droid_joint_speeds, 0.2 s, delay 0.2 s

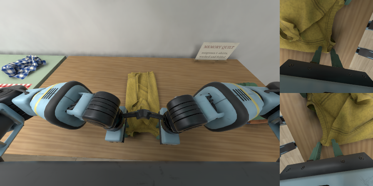R joints 108 34 -87 139 73 -90 17, 326 -81 815, 7 13 -99, 100 -6 6, 34. L joints 104 30 -83 136 73 -93 10, 331 61 816, 5 -14 -99, -100 5 -5, 29. Torso joints 335. Base. Head 0 52. Camera 212 0 1228, 62 0 -79, 0 -100 0

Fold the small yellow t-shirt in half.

[0.01, 0.01, 0.01, -0.02, 0.00, 0.01, -0.03, 0.78, -0.01, 0.02, 0.01, -0.05, 0.03, 0.02, -0.08, 0.79, 0.000, 0.000, 0.000, 0.00, 0.00, 0.00]
